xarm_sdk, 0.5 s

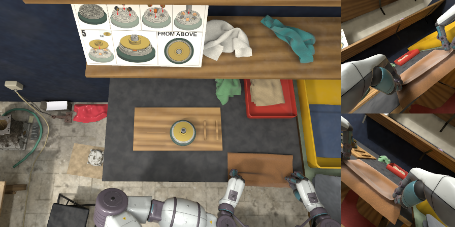R 556 -170 38, 39 15 -91, 86 29 42, 0, tips 20 51 153, 33 62 155, 6 64 154. L 521 87 40, 51 -9 -85, -85 9 -52, 0, tips 20 -50 154, 30 -64 155, 6 -61 155. Base. Camera 458 383 1209, 25 5 -97, 19 -98 0
right.set_servo_cartesian([555.7, -170.1, 38.1, 155.3, -0.8, 108.7])
right.set_gripper_position(0)
right.move_thumb(20.4, 51.0, 153.2)
right.move_index(33.4, 61.8, 154.7)
right.move_middle(6.1, 63.9, 153.6)
left.set_servo_cartesian([521.2, 87.5, 39.7, -148.7, -1.9, -97.3])
left.set_gripper_position(0)
left.move_thumb(20.2, -50.3, 153.5)
left.move_index(30.0, -63.6, 155.2)
left.move_middle(6.2, -61.4, 154.7)
base.move(0.0, 0.0, 0.0)

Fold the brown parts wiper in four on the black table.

right.set_servo_cartesian([536.7, -173.1, 30.1, 152.4, -0.2, 109.4])
right.move_thumb(23.7, 73.1, 144.5)
right.move_index(29.1, 46.3, 147.9)
right.move_middle(5.9, 58.4, 150.5)
left.set_servo_cartesian([502.6, 84.5, 30.4, -145.1, 0.1, -98.8])
left.move_thumb(23.9, -73.1, 145.2)
left.move_index(29.1, -46.6, 148.5)
left.move_middle(6.7, -54.7, 151.1)
base.move(0.1, 0.0, 0.0)
